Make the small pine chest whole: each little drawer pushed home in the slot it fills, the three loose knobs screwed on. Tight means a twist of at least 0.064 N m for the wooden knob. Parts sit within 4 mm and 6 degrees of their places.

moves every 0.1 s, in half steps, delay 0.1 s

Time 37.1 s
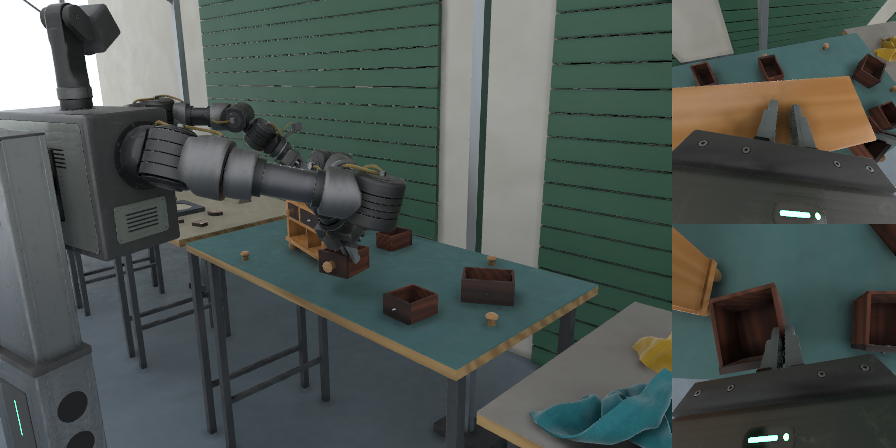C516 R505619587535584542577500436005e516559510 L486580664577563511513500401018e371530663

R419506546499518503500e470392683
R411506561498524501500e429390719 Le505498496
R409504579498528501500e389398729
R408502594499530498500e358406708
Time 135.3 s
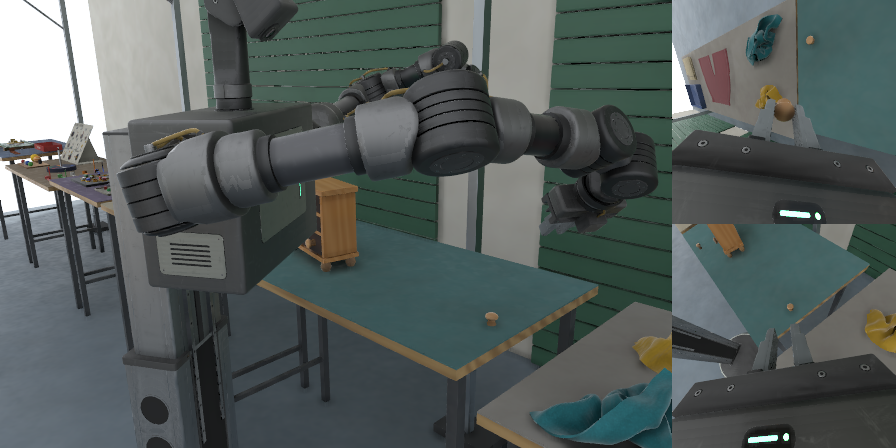C516 R590572486484564575598501520020e530517416 L594556587520578441473562573025e523520642

hold
B499500505
B497500517
L499500502 B494500535
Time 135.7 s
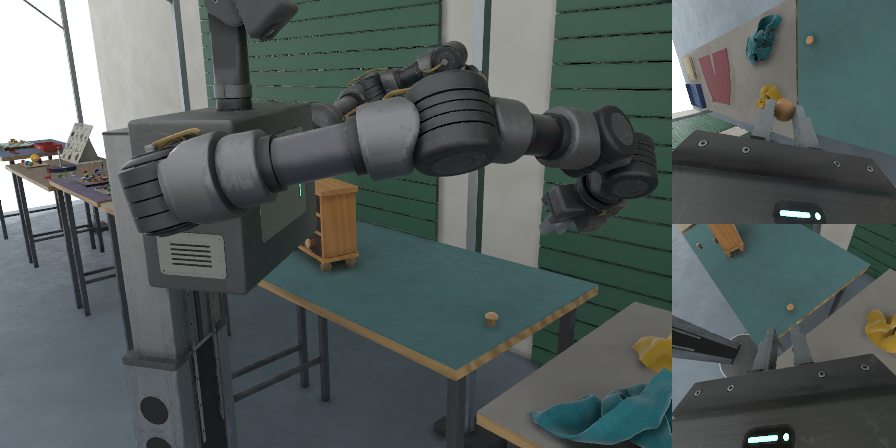C516 R590572488484564575598501521020e530517417 L593556589520578441472562573025e522520642

R496498507 L496500507 B491500551
B489499561
L493498508 B488499563
R498498502 L496498501500498500500 B489499559
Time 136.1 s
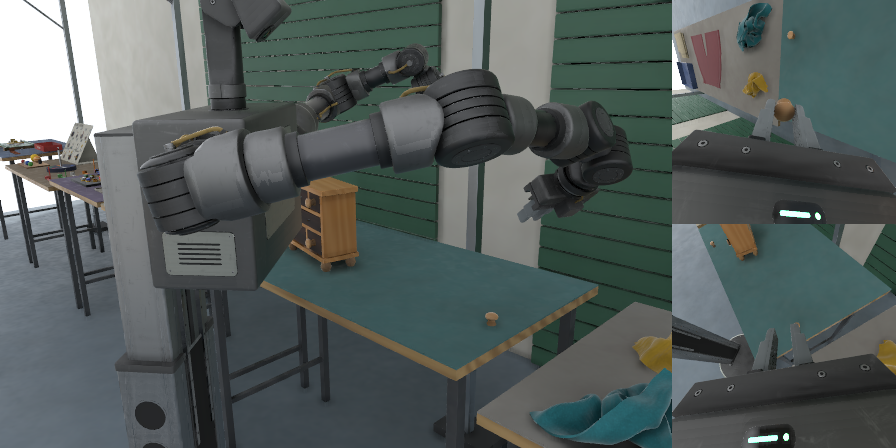C516 R586572513472564571593501536020e538517431 L574557613529578445461562568025e498520653

B491500548
R503500492 B493500534
L506500494 B497500516
R504502494 L506500494 B500500508
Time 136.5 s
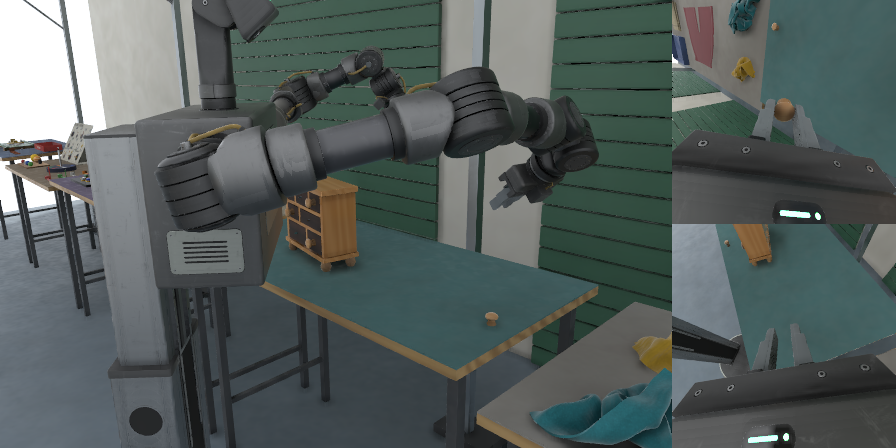C516 R580571533463565567588500548020e543517447 L554556630537578450452562562025e471520661

R504502494 B501500511
L504500496500502500500 B501500522
L496500502 B501500533
R494498508 B502500543
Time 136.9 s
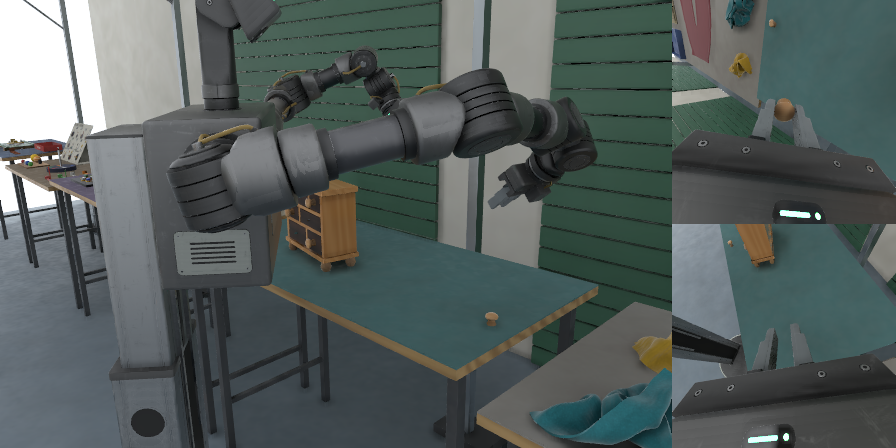C516 R580572538460564565585501552020e546517451 L550556635538578451449562560025e465520662

L494500506 B502500552
R500500504 L498500504 B502500558
B503500565
B504500570
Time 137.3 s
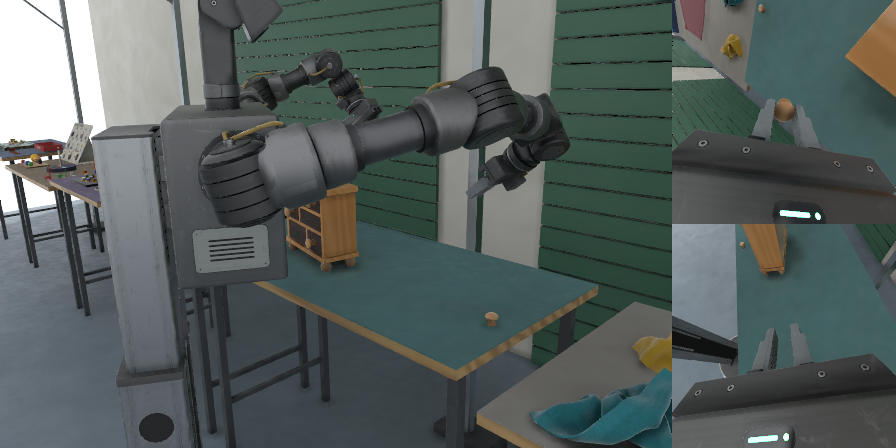C516 R573572563450564558576501565020e553517469 L527557653546578458440562551025e442520665

L498498501500498500500 B503500574
R498498501 L498500501 B503500578
B504500580
B504500580
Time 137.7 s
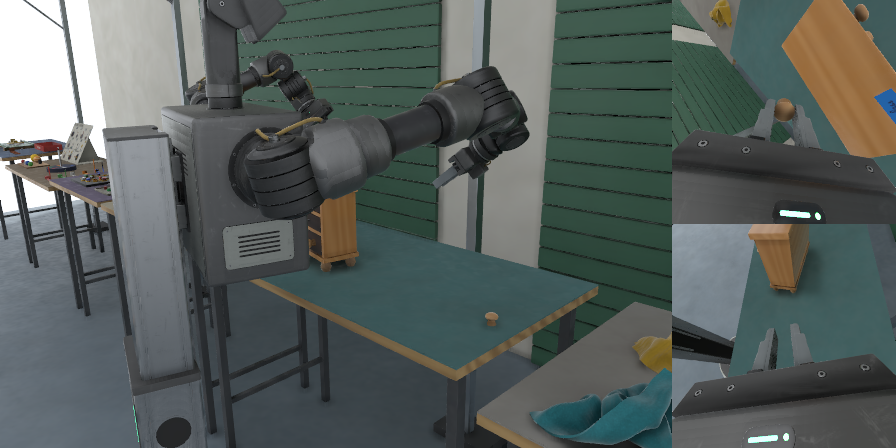C516 R557572593438564545559501581020e560517497 L492556670555578470430562535025e407520663

B503500578
B503500576
R499500497 B503500572
B503500567
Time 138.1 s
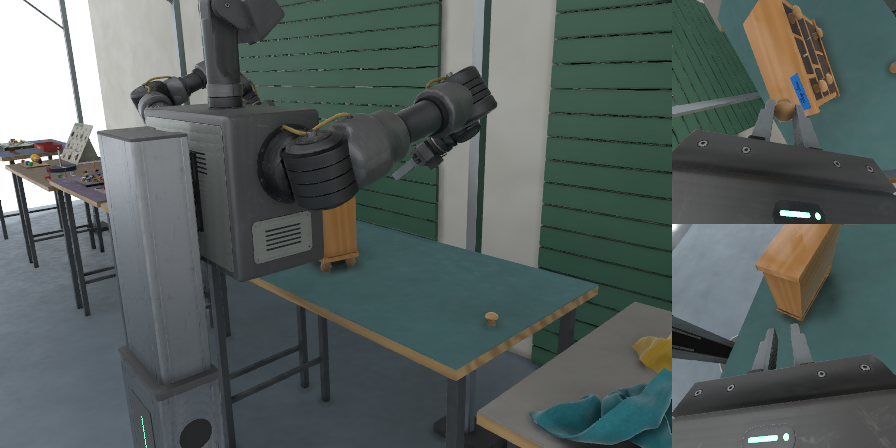C516 R534572620429564529538501592020e559517527 L453556680560578484424562518025e372520652

B503500561
B503500554
B502500545
R503500497 L504498499 B502500536
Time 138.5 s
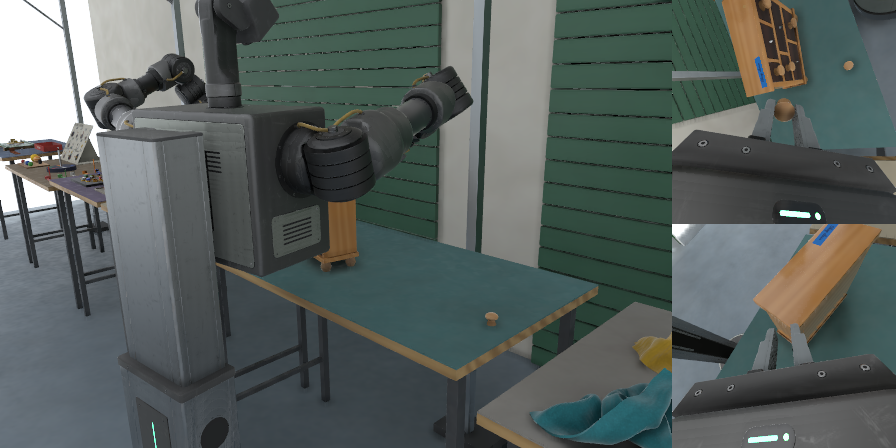C516 R513572636425564516521501598020e554517551 L422557680562578495422562504025e346520638

B501500527
B501500516
R506498498 L504500499501502502500 B500500507
hold
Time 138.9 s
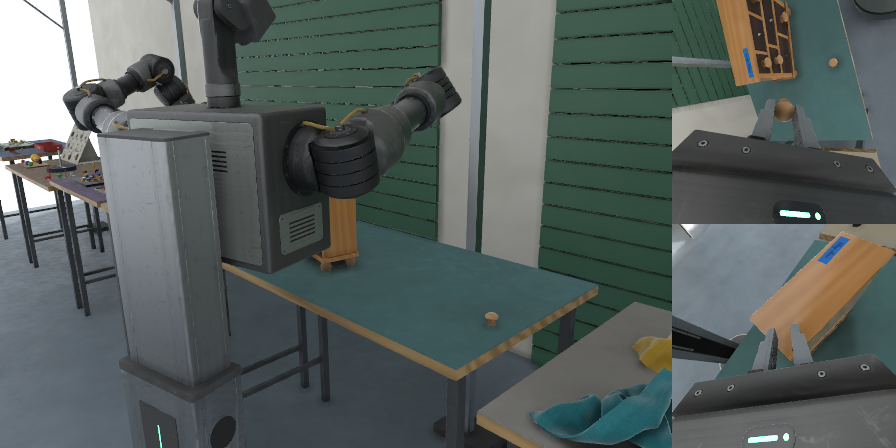C516 R504572641424564510514501599020e551517561 L411556679562578499422562498025e336520630

hold
hold
hold
hold
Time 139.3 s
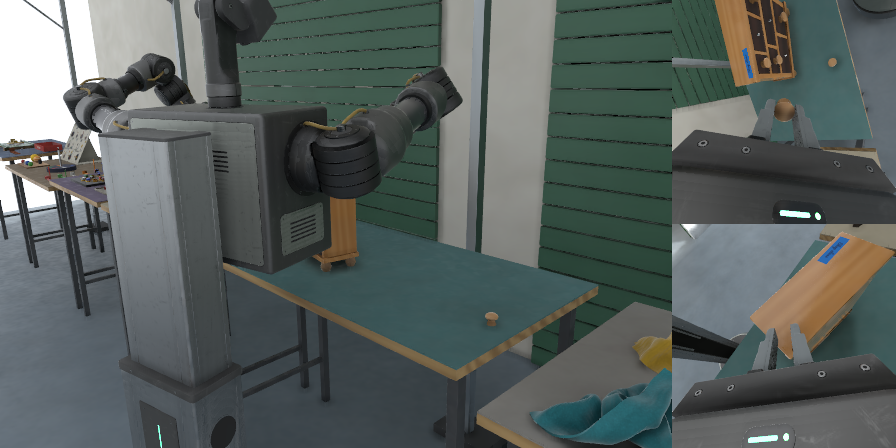C516 R505572641424564510514500599020e551517561 L411556679562579499421562499025e336520630

R497500502500502500500 L502512509500504497500
R495500506500506500500 L506526518502508493500
R490500513500514500500 L512552536505516486500
R484502519500520500500 L516576551507522482500
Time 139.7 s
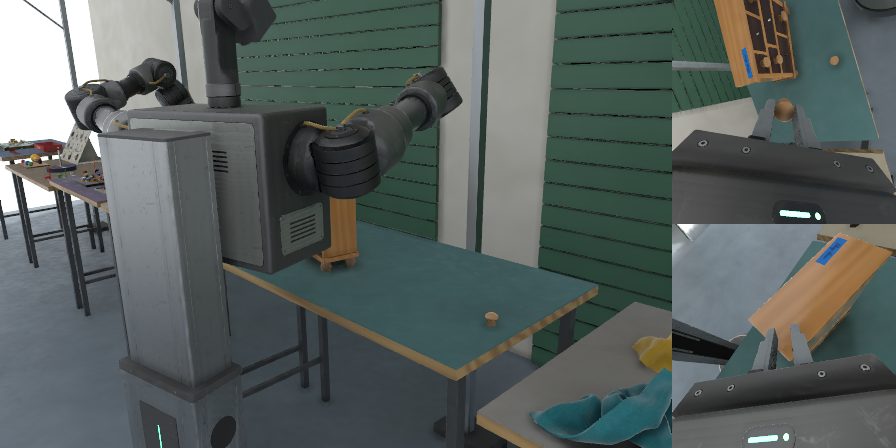C516 R504572642425564513517500599020e551517561 L412560681564577497423564503025e336520631

R475502526500526500500 L516596558506528478500
R470502533500532500500 L516606555505530474500
R468502537500536500500 L520614543502530469500
R468502537500538500500 L524616525499526468500
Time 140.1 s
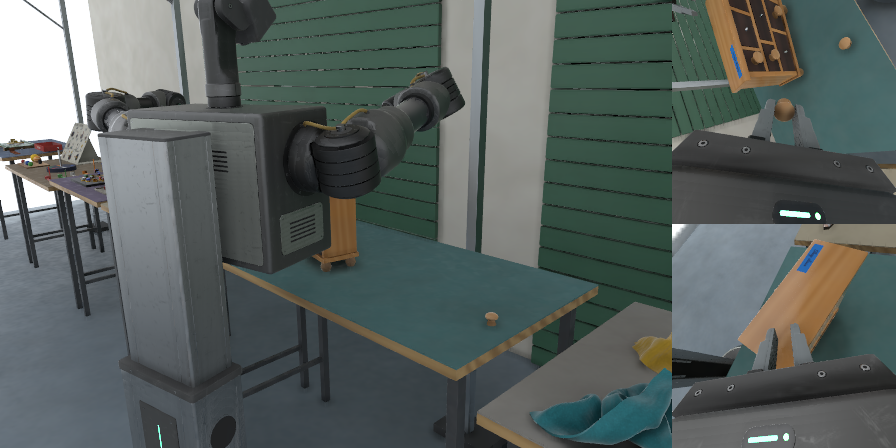C516 R499572648429565527536501593020e552517560 L415579692574565485437575519025e344524637

R466502538502540499500 L530614500495520466500
R466500538502540499500 L538608477490512467500
R466500535501538502500 L544592452487500470500e478592487
R470500533500536500500 L550574437484490472500e456584465
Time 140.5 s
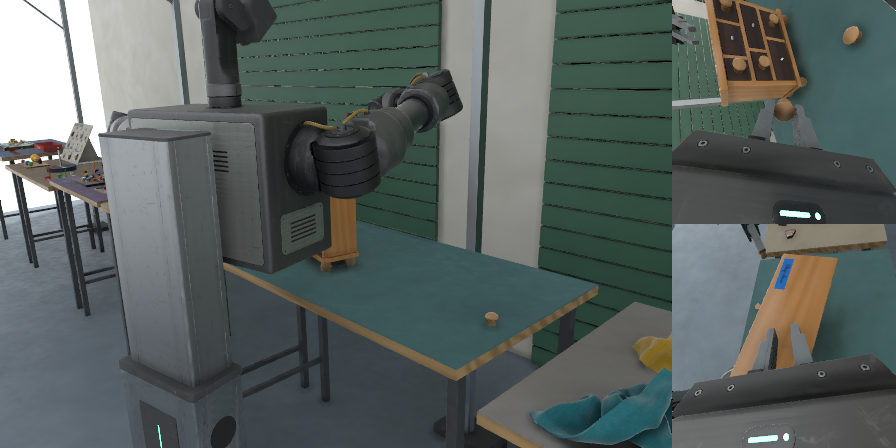C516 R492573656439565545560500580020e551518560 L422602691584547472458588522025e353539644

R472500529502534499500 L558554424482482473500e446576458
R473500528502532499500 L565542419482476473500e448564454
R476502525500530500500 L570530413481470474500
R480502523500524500500 L576520408478464474500
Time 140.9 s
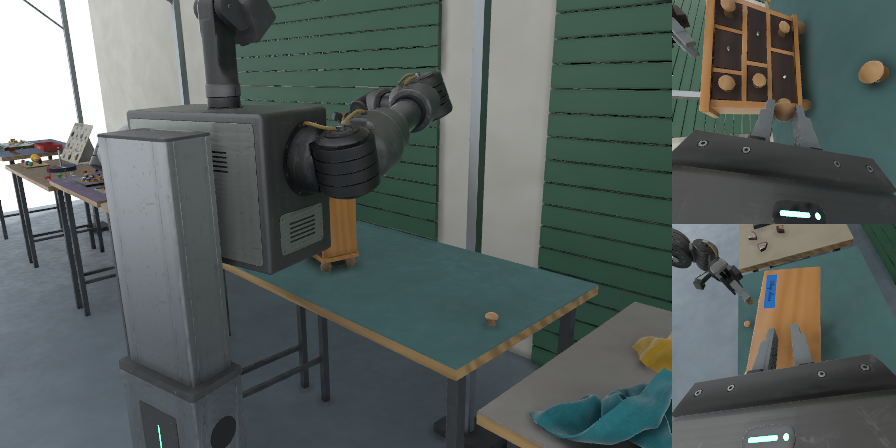C516 R486573662451565559577500564020e547518563 L434614676594528479472596507025e344554637

R486504518500518500500 L578510404474458472500
R491512512500514500500 L579502401471454472500
R496518505 L575490406470450473500
R498524501502504499500 L571482412468450474500
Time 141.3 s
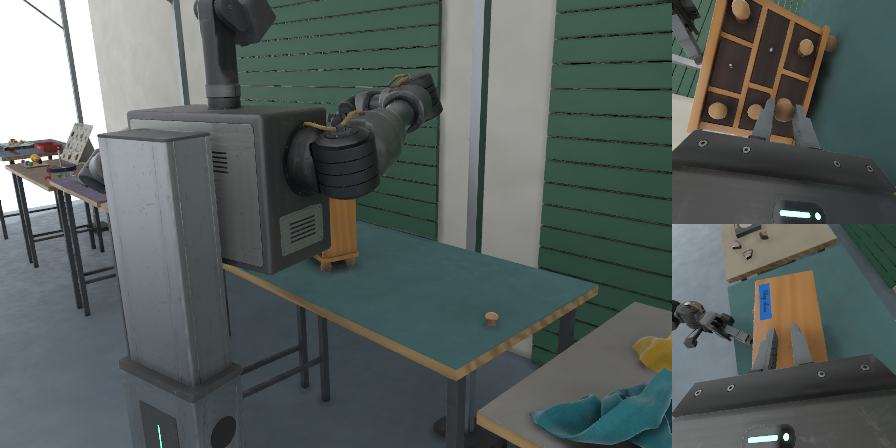C516 R483575665459565564584500554020e542519566 L449616658599509504491598484025e339564631

R502526499 L558474424466450478500
R500522500 L544470435464454479500e528572481
R500516500 L531470452468462484500
R500514500 L524476472474472489500
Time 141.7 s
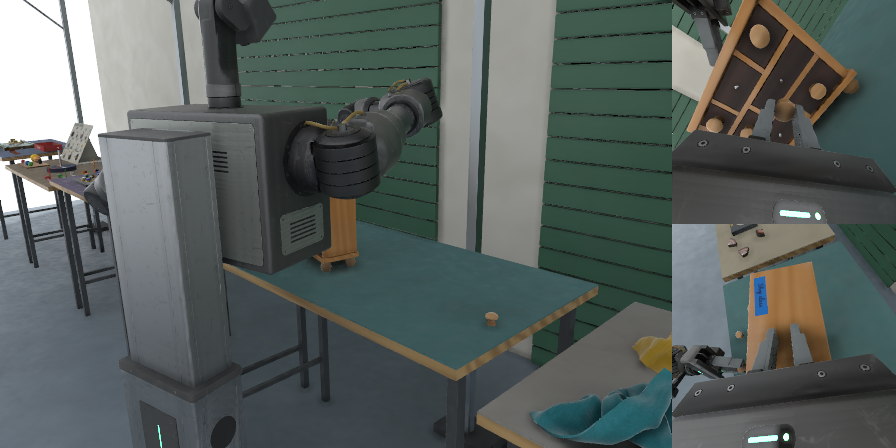C516 R483579665460564565585499553020e542521566 L460611643593500536515591462025e342578626

R502514499 L523486490484482495500
R502514499 L528492504
R500516500 L526496511499498498500
R501516502497500500500
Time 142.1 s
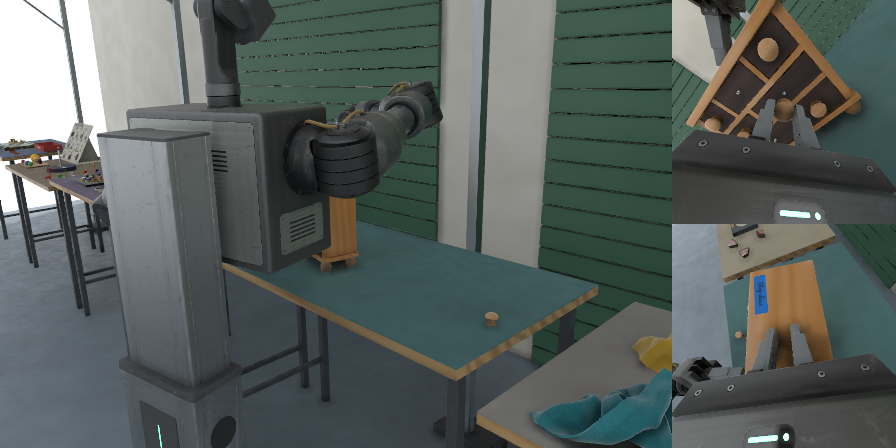C516 R483580665459563566585499553020e543523567 L465608641589500546523587456025e348586625

hold
hold
hold
hold
hold
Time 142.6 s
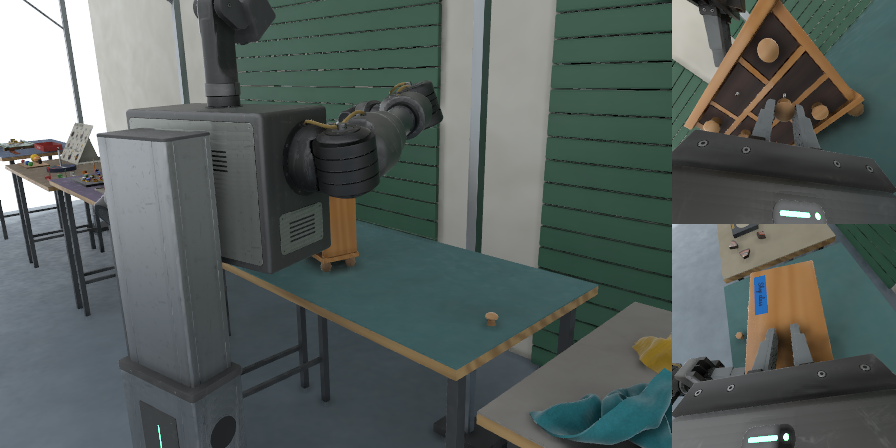C516 R483580665459563566585500553020e543523567 L466608641589500546523587456025e349587625

L502502503
L501504504
hold
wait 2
L510500507
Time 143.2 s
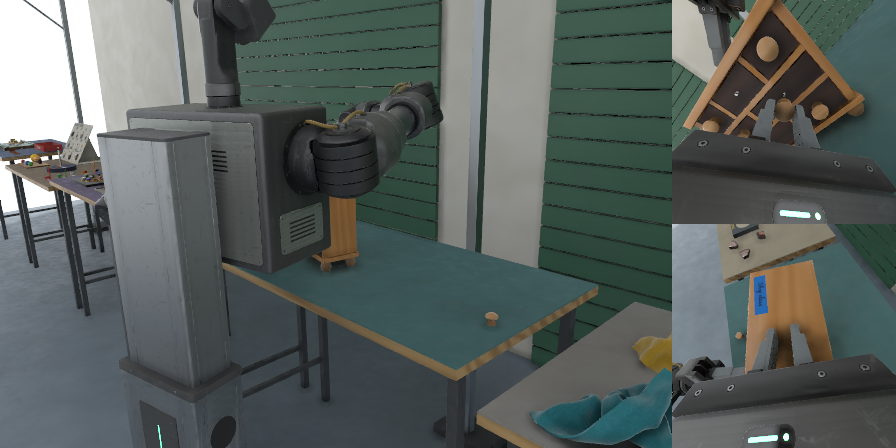C516 R483580665459563566585500553020e543523567 L466608642589500546523587456025e349587625

L518500511
L528500517
L530500517
L526500515
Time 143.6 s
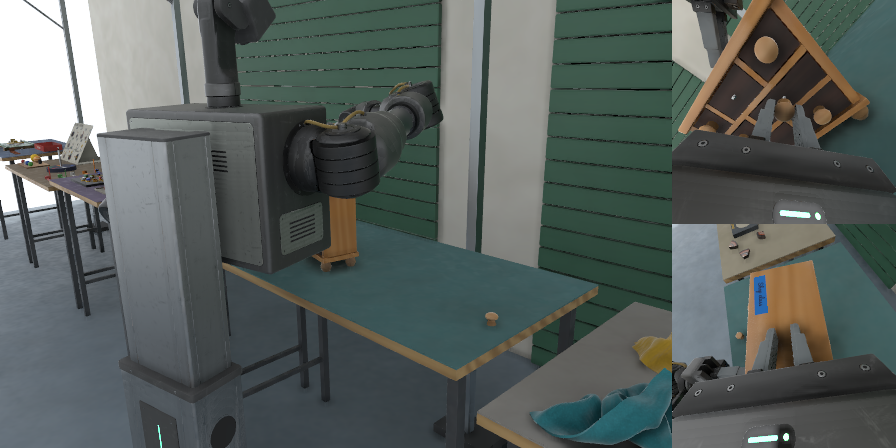C516 R483580665459563566585500553020e543523567 L470608644589500546523587456025e351588626

L521502512
L514502509
L510502507
L506502505
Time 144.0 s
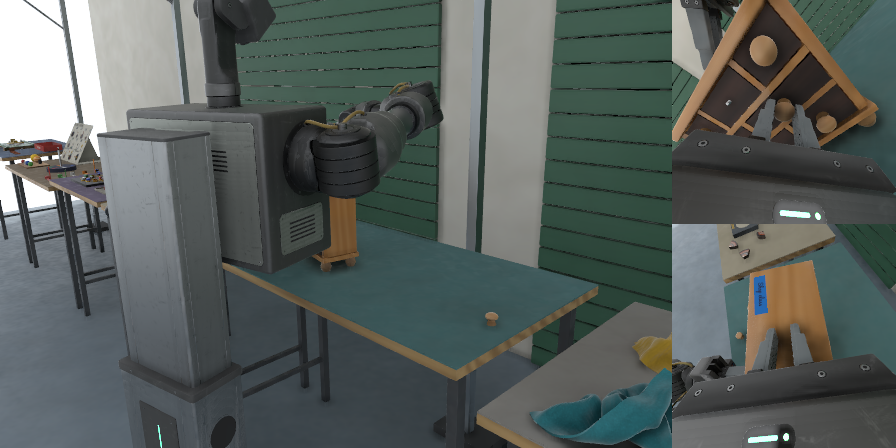C516 R483580665459563566585500553020e543523567 L474608646589500546523587456025e355589627

hold
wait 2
L504500505
L506500505505500504500
L506500505538498521500
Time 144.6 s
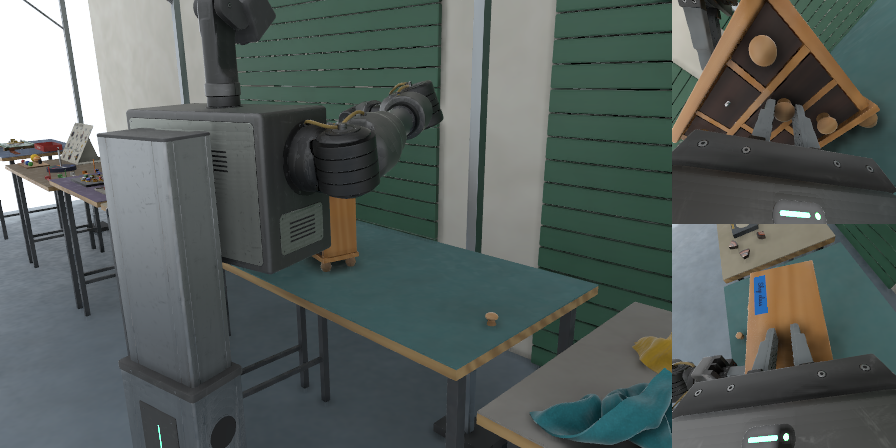C516 R483580665459563566585500553020e543523567 L475608646589500546523587456025e355589628

L504502502576498541500e508498507
L504502502598500551500
L504502502602500553500
L504502502604500555500
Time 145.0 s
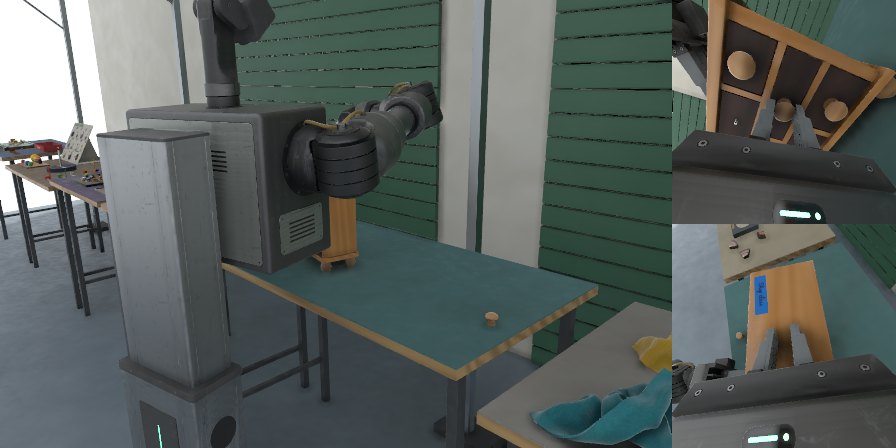C516 R483580665459563566585500553020e543523567 L475608646588500547502600497025e356589628

L504502502602500556500e504492509
L504502502602500556500
L504502502602500556500
L504504502604500555500
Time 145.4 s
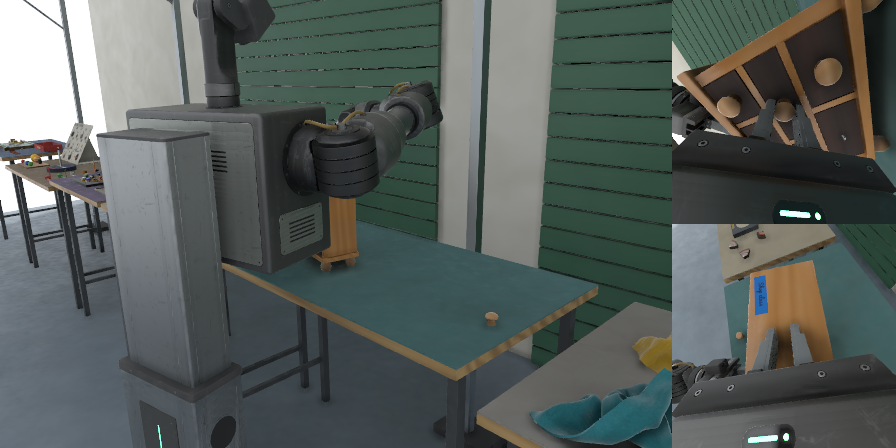C516 R483580665459563566585500553020e543523567 L475608646589500546468571562025e357588629

L504504502604500555500e505496506
L504504502604500555500
L505502504604500555500
L505502504602500556500
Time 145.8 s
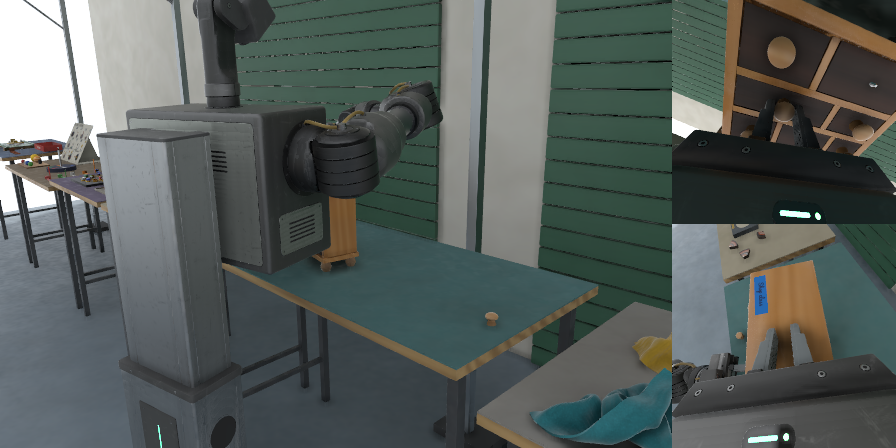C516 R483580665459563566585500553020e543523567 L475608646589500546454498589025e357588630

L505502504602500556500e506494508
L505502504604500555500
L504504505604502555500
L504504505604502555500e503492508
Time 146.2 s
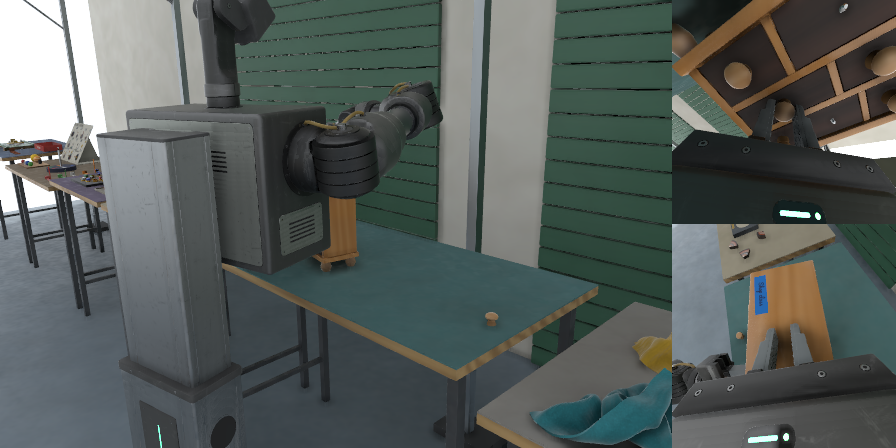C516 R483580665459563566585500553020e543523567 L475608646588500547468426560025e358588631

L504504505604500555500
L504504505604500555500
L504504505602500556500e506492508
L504504505605500557500
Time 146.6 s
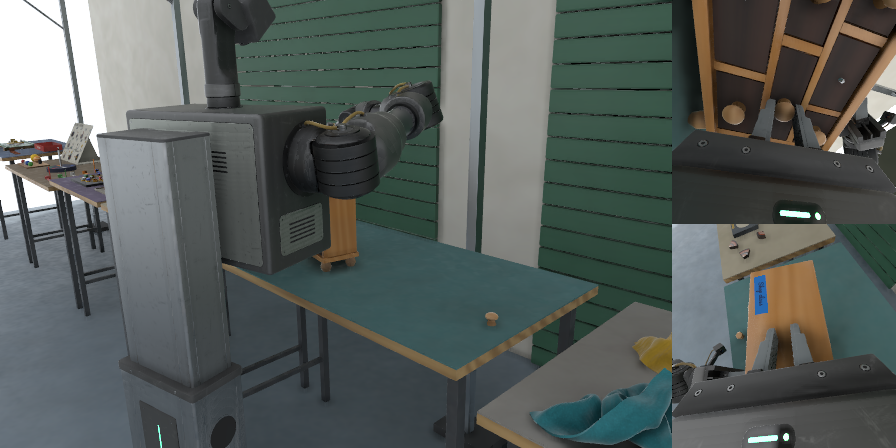C516 R483580665459563566585500553020e543523566 L475608646589499546502400494025e359587631

L504502505605498557500
L504502505601498555500
L504502505604500555500e508494507
L504502505604500555500
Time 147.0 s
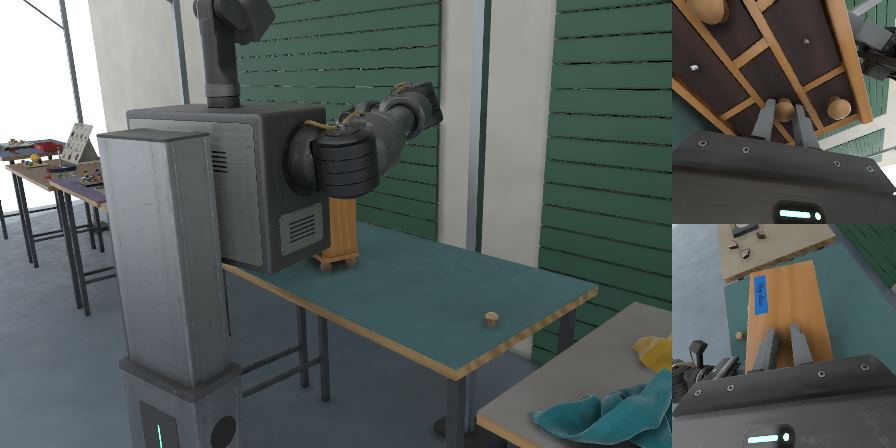C516 R483580665459563566585500553020e543523567 L475608646589500546538444427025e359586633

L504502505604500555500
L504502505602500553500
L504502505598500551500e506494508
L504502505564500535500
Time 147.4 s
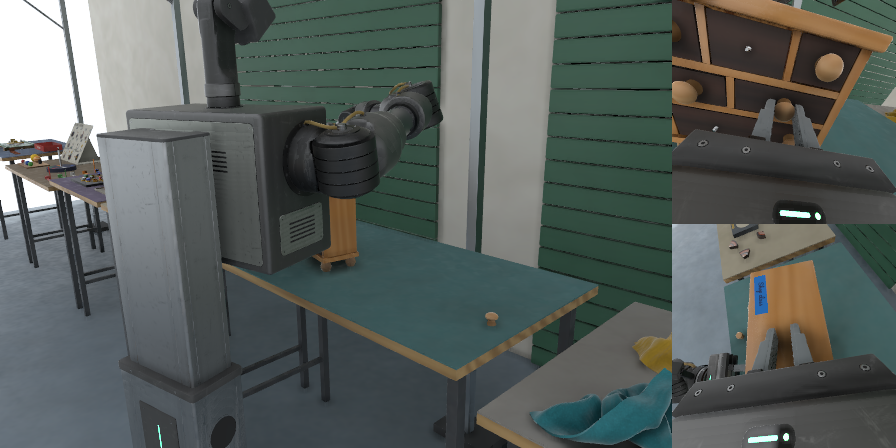C516 R483580665459563566585500553020e543523567 L475608646589500546546512412025e360585633

L504502505526500515500
hold
hold
L504502505489500496510
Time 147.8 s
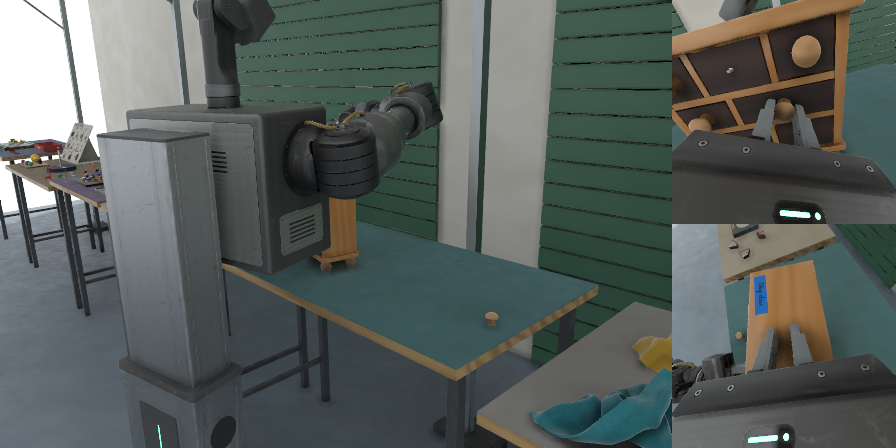C516 R483580665459563566585500553020e543523567 L475608646589500546542543420025e360585634

L504502505473500488500
L504502505444500472500
L504502505419500458500
L501502502404500449500
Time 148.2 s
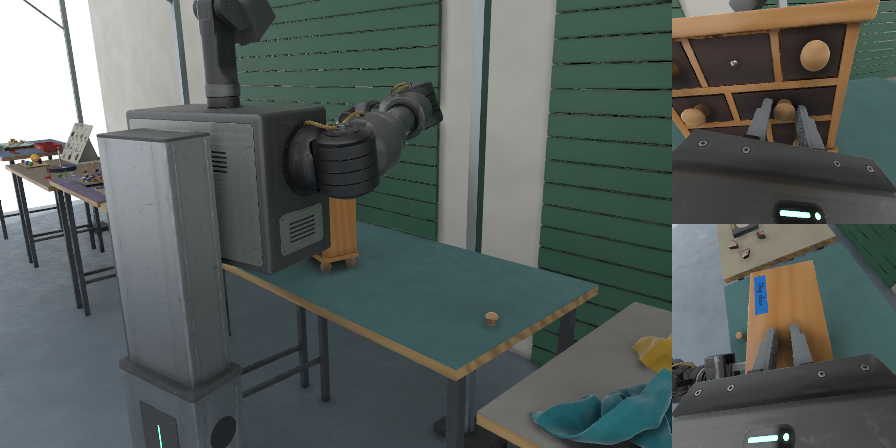C516 R483580665459563566585500553020e543523566 L475608646589500546545523414035e360585634

L498502501402500449500e496500498
L498502501400500447500
L500500503399500448500
L501502502399500448500
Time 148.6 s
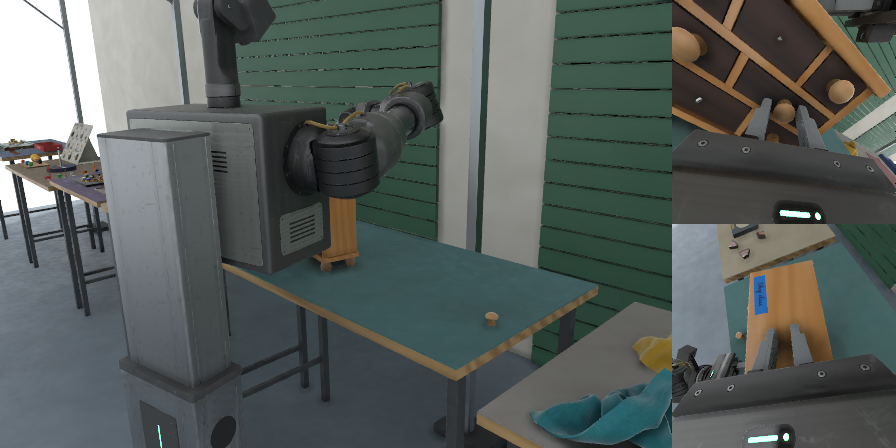C516 R483580665459563566585500553020e543523566 L475608646589500546540449424035e360586633

L501502502402500449500e497500500
L500502500402500449500
L500500503402500449500
L500502503399500448500
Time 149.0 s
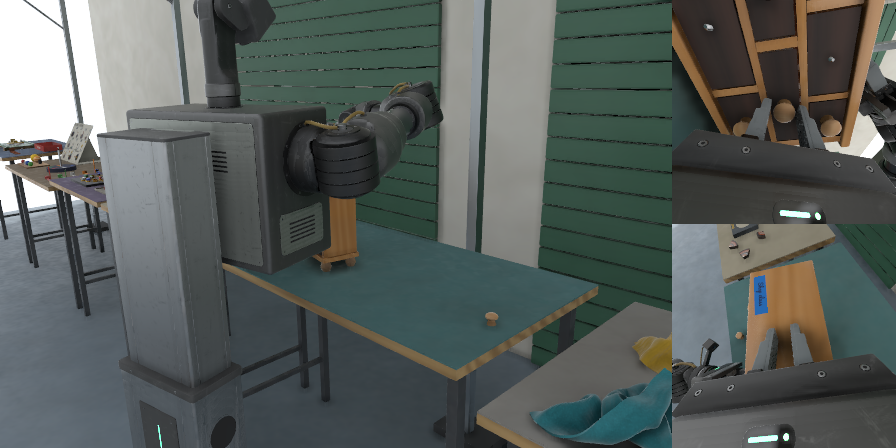C516 R483580665459563566585500553020e543523566 L475608646589500546512403477035e359586632

L501502502400500447500e499502498
L500502500402500449500
L501502502399500448500
L500502503402500449500
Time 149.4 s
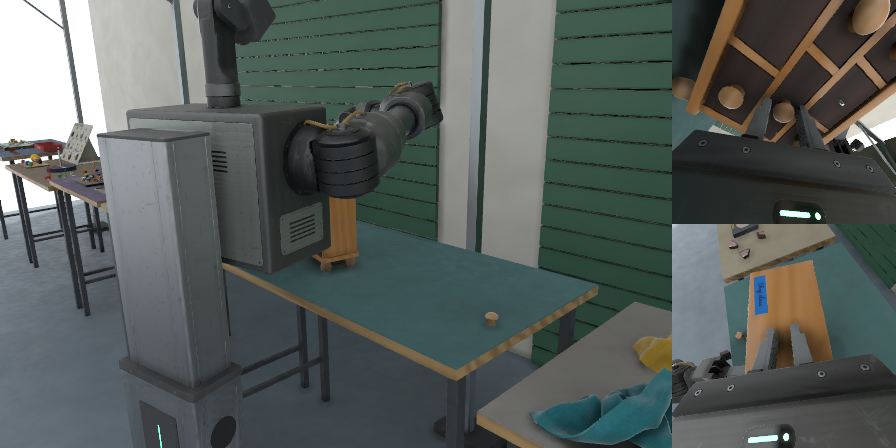C516 R483580665459563566585500553020e543523567 L475608646589500546477413544035e358587631

L500500503400500447500e496502498
L500500500402500449500
L501502502402500449500
L501502502399500448500
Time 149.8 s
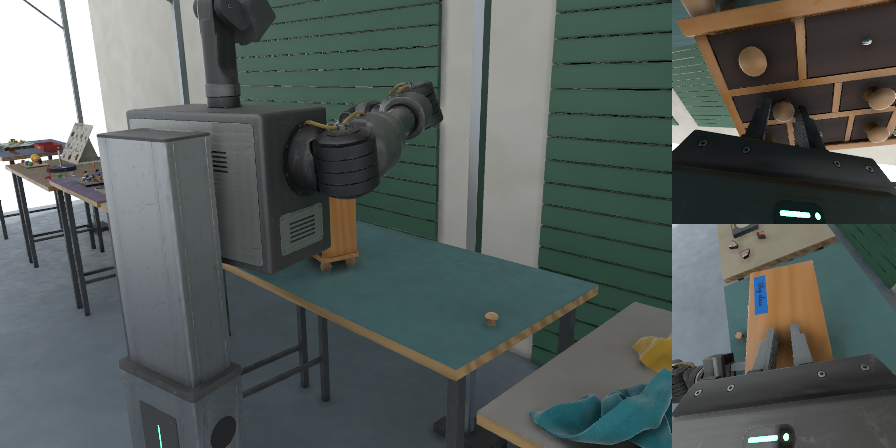C516 R483580665459563566585500553020e543523566 L475608646589500546455473585035e358588630

L500502503402502449500e497498500
L500502503402500449500
L500502503400500447500
L501502502402500449500
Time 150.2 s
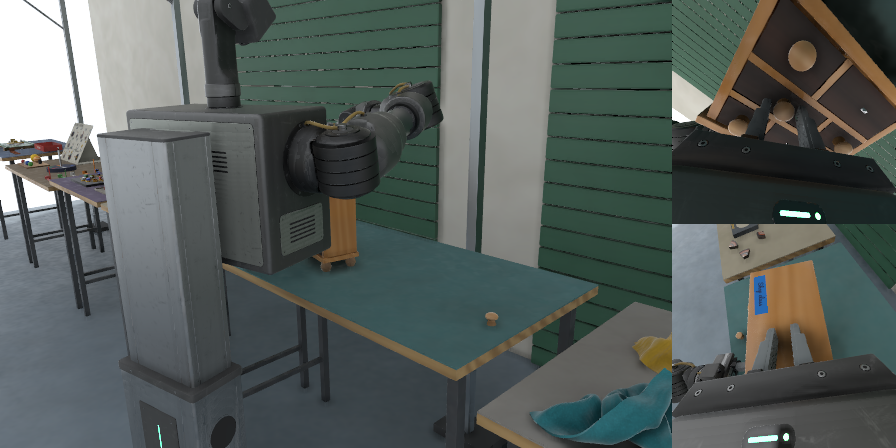C516 R483580665459563566585500553020e543523566 L475608646589500546460549577035e357588630

L500500503410500453465e497498500
L501500502448500474500
L501502502500500500500
L501504502549500526500
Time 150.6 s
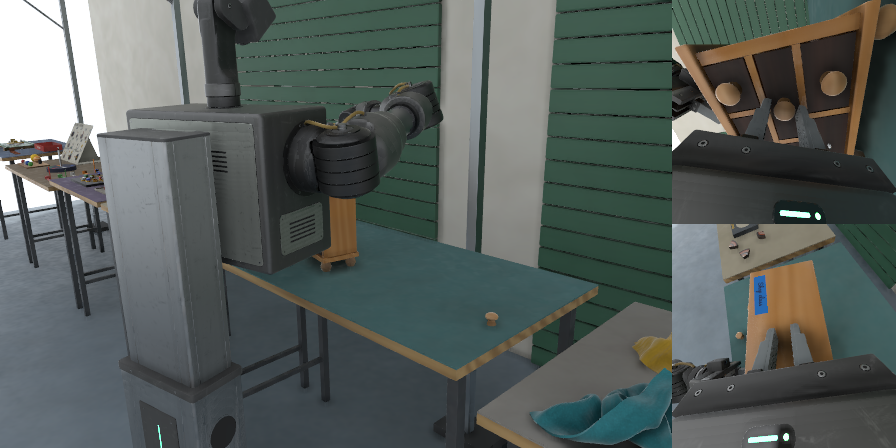C516 R483580665459563566585500553020e543523567 L475608646589500547481592536035e356588629

L501502502578500541500
L501500502594500549500
L501500502600500553500e503494508
L501502504600500553500
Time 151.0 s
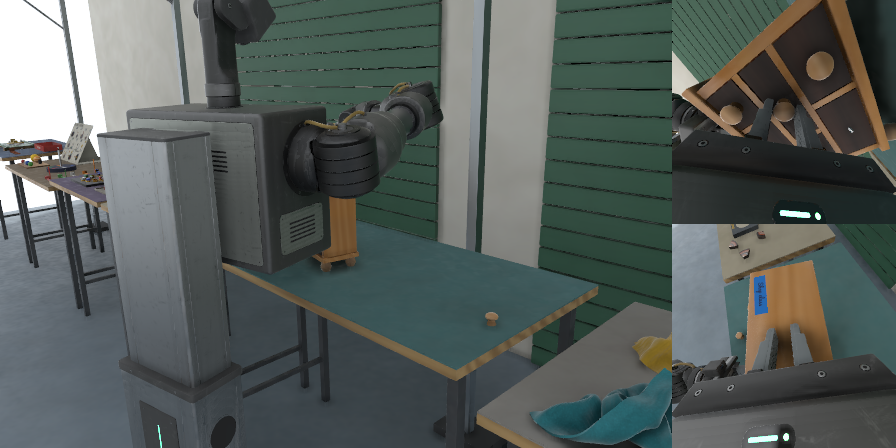C516 R483580665459563566585500553020e543523567 L475608646589500546463559571027e357589629

L502502503600500553500
L502502503598500551500
L502502503598500551500e505494506
L502502503598502551500
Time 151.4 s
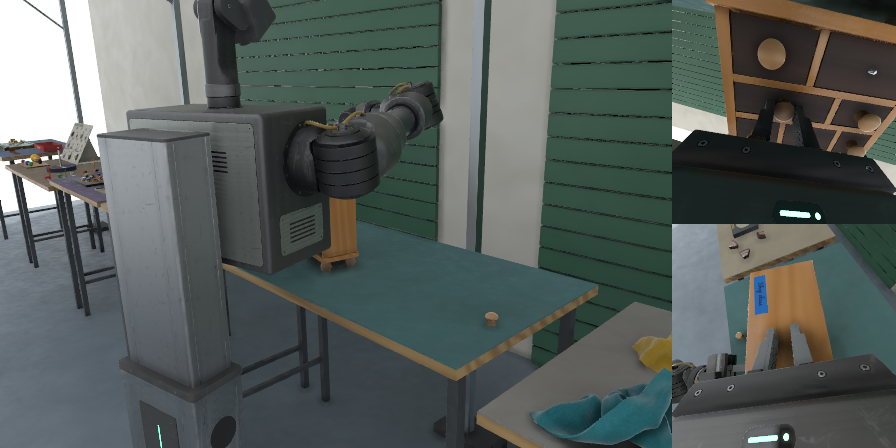C516 R483580665459563566585500553020e543523566 L475608646588500547454485587025e357588630

L502502503598502554500
L502502503597500553500
L502502503597500553500e505494506
L502504503598500554500
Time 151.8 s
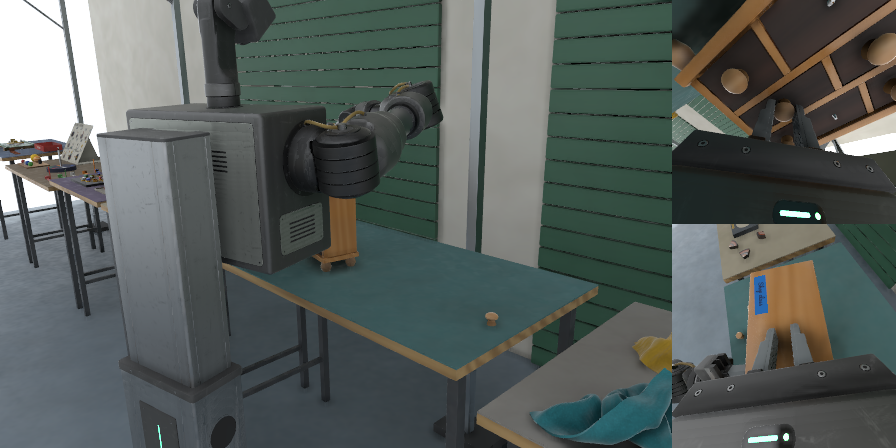C516 R483580665459563566585500553020e543523567 L475608646588500547472420553025e358587631

L502504503598500554500
L504504502600500553500
L504504502598500554500e506494508
L504504502598500554500
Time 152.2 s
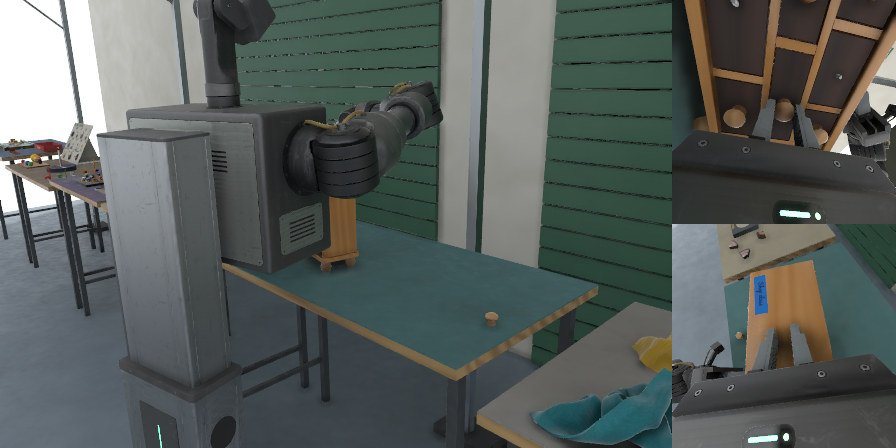C516 R483580665459563566585500553020e543523567 L475608646589499546506401487025e358587631

L502504503598500554500
L502504503597500553500
L502502503598500554500e505494506
L504502505600498553500
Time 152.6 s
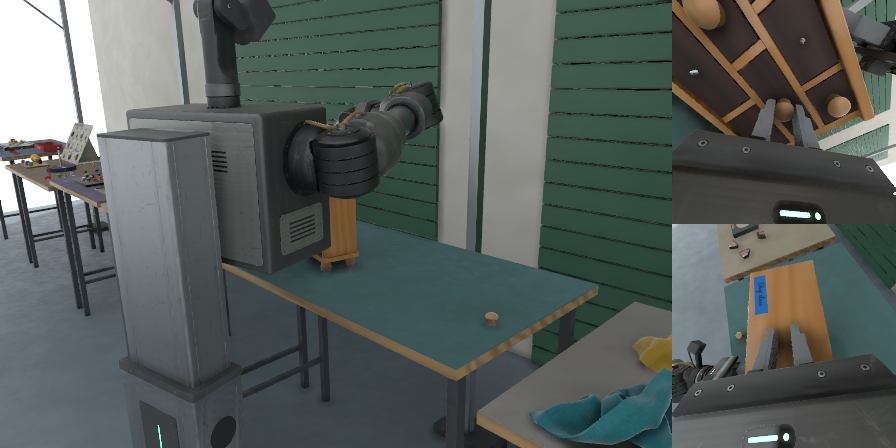C516 R483580665459563566585500553020e543523567 L475608646589499546536439429025e359586632

L504502505600500553500
L504502505598500551500e506496505
L504502505592500549500
L504502505561500532500
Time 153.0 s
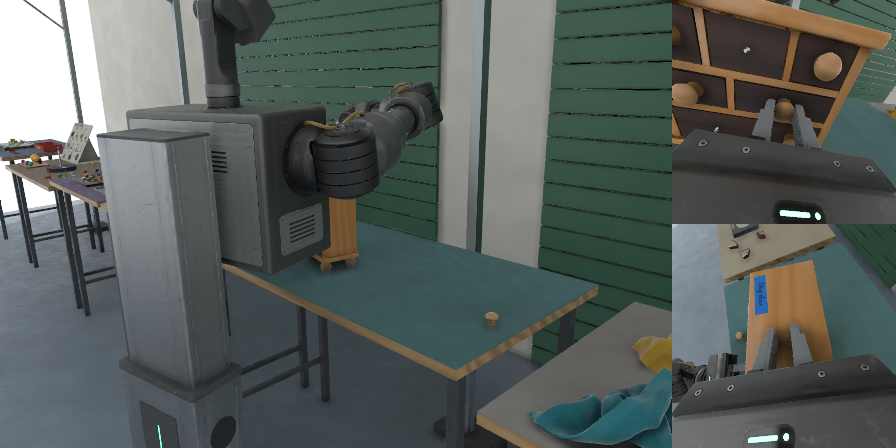C516 R483580665459563566585500553020e543523566 L475608646589500546545522413025e360585634

L504502505525500514500
hold
hold
L502502503488500494510
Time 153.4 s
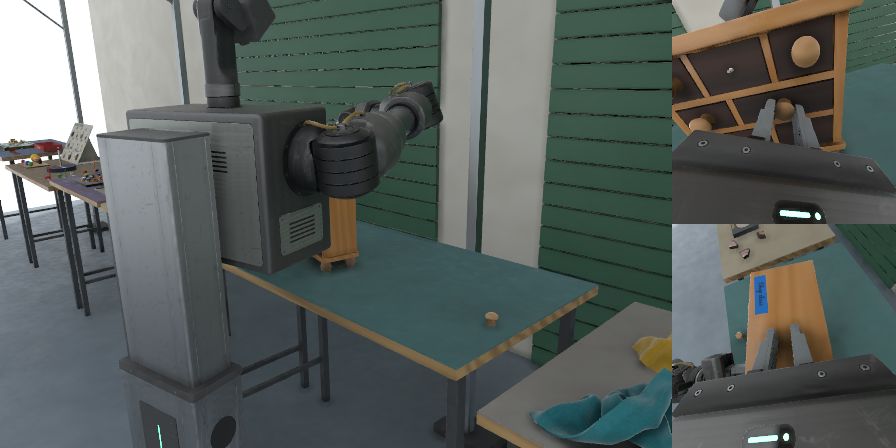C516 R483580665459563566585500553020e543523567 L475608646589500546542543420025e360585633

L502502503473500488500
L502502503444500472500
L502502503419500458500e500500500
L501502502404500449500
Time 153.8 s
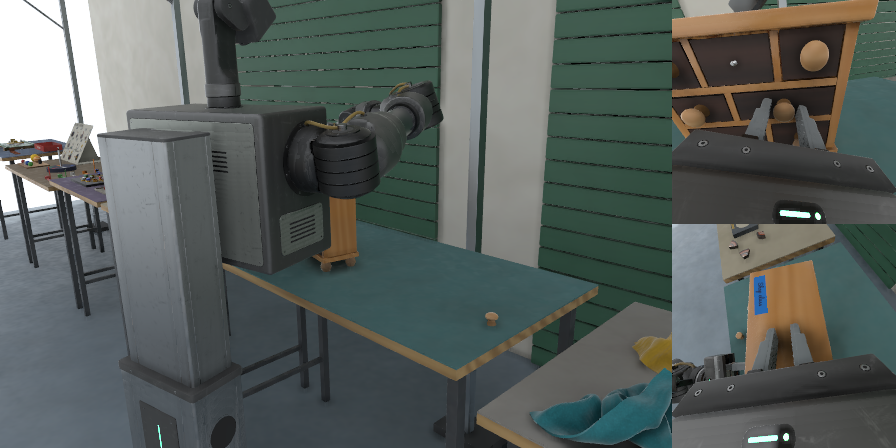C516 R483580665459563566585500553020e543523566 L475608646589500546545523414035e360585633

L500500503400500447500
L500502503399500448500
L500500503399500448500e497500500
L501502502399500448500
